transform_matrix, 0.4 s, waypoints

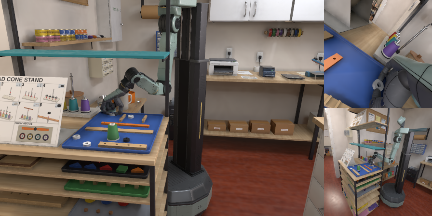R 541 78 862, 0 0 -100, 68 -73 0, 12, tips 23 34 128, 24 78 130, 8 53 82, -13 49 73. Base. Camera 1096 1293 1327, -57 -76 -31, -80 60 0
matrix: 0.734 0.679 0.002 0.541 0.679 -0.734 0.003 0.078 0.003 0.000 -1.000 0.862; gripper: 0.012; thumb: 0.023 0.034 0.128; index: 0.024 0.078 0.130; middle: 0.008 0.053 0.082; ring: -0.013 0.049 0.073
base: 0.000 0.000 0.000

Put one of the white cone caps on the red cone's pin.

matrix: 0.734 0.679 -0.002 0.540 0.679 -0.734 0.002 0.076 0.000 -0.003 -1.000 0.879; gripper: 0.000; thumb: 0.023 0.038 0.127; index: 0.025 0.072 0.128; middle: 0.008 0.053 0.077; ring: -0.013 0.050 0.069
